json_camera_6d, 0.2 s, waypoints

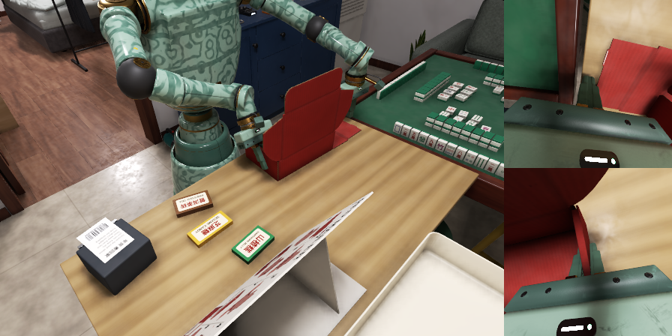R 44 -11 982, 37 90 22, -79 43 -43, 9. L 349 -195 1178, 5 76 65, -79 43 -44, 0. Base. Camera 1442, -5 -76 -65
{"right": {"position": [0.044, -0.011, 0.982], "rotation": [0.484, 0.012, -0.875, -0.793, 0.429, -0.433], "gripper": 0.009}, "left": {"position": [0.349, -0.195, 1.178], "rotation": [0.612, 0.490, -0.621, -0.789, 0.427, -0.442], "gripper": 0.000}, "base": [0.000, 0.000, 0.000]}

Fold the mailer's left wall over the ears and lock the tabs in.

{"right": {"position": [0.044, -0.011, 0.982], "rotation": [0.485, 0.014, -0.875, -0.796, 0.422, -0.434], "gripper": 0.000}, "left": {"position": [0.350, -0.182, 1.188], "rotation": [0.608, 0.488, -0.626, -0.792, 0.426, -0.437], "gripper": 0.000}, "base": [0.000, 0.000, 0.001]}
